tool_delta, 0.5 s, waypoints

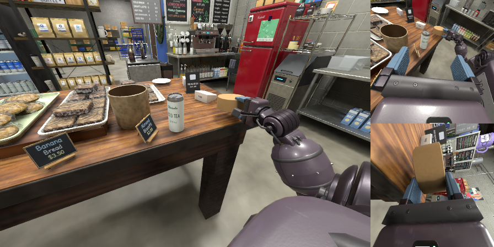R 221 232 491, -36 12 93, 0 -99 13, 53. L -251 21 149, 62 15 77, 78 -8 -62, 94. Camera 1340, 0 54 84, 100 0 0

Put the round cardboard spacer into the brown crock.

R616592545532483509498 L445443574519487497500
